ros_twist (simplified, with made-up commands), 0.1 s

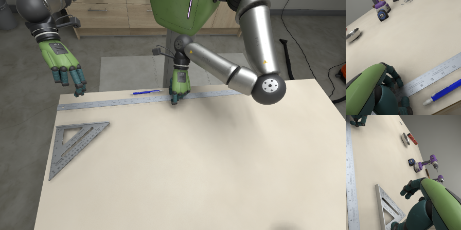R 578 -117 144, 41 9 -91, 13 98 15, 60, tips 15 10 124, 24 84 125, 7 84 125, -10 40 66, -22 39 59. L 345 136 -3, 10 -12 -99, -79 -61 0, 13, tips 17 -27 107, 17 -65 108, 6 -45 63, -10 -43 56, -22 -42 50. Camera 758 295 604, -48 -16 -86, -47 88 10

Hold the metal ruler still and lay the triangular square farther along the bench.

right_twist: {linear: {x: 0.000, y: 0.000, z: 0.000}, angular: {x: 0.00, y: 0.00, z: 0.00}}
right_gripper: {position: 0.059}
right_thumb: {thumb_x: 0.000, thumb_y: 0.000, thumb_z: 0.000}
right_index: {index_x: 0.000, index_y: 0.000, index_z: 0.000}
right_middle: {middle_x: 0.000, middle_y: 0.000, middle_z: 0.000}
right_ring: {ring_x: 0.000, ring_y: 0.000, ring_z: 0.000}
right_little: {little_x: 0.000, little_y: 0.000, little_z: 0.000}
left_twist: {linear: {x: 0.049, y: 0.041, z: 0.048}, angular: {x: -0.07, y: -0.03, z: 0.00}}
left_gripper: {position: 0.000}
left_thumb: {thumb_x: 0.000, thumb_y: 0.000, thumb_z: 0.000}
left_index: {index_x: 0.000, index_y: 0.000, index_z: 0.000}
left_middle: {middle_x: 0.000, middle_y: 0.000, middle_z: 0.000}
left_ring: {ring_x: 0.000, ring_y: 0.000, ring_z: 0.000}
left_little: {little_x: 0.000, little_y: 0.000, little_z: 0.000}
